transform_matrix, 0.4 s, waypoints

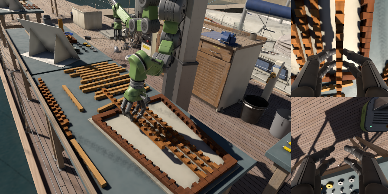R 215 -607 86, 0 0 -100, 0 100 0, 23, tips 18 -19 146, 18 19 146, -18 19 146, -18 -19 146. L 334 495 73, 9 3 -100, 94 33 9, 11, tips 18 13 146, 18 -14 146, -18 -14 146, -18 14 146. Base. Camera 523 1214 633, -27 -81 -52, -96 28 7
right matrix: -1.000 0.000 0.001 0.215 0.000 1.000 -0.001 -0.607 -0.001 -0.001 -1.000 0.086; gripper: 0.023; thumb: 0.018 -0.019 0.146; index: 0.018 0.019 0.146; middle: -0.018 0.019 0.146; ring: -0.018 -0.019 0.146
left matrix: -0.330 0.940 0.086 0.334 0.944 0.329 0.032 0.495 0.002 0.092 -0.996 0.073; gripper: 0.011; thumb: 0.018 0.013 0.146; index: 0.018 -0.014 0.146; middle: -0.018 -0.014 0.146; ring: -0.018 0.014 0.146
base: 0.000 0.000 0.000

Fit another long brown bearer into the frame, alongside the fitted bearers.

right matrix: -1.000 0.000 0.000 0.215 0.000 1.000 0.000 -0.607 0.000 0.000 -1.000 0.086; thumb: 0.018 -0.019 0.147; index: 0.018 0.019 0.147; middle: -0.018 0.019 0.147; ring: -0.018 -0.019 0.147
left matrix: -0.329 0.938 0.106 0.205 0.944 0.326 0.047 0.567 0.010 0.115 -0.993 0.065; gripper: 0.000; thumb: 0.018 -0.014 0.131; index: 0.018 0.023 0.122; middle: -0.018 0.024 0.122; ring: -0.018 -0.023 0.123
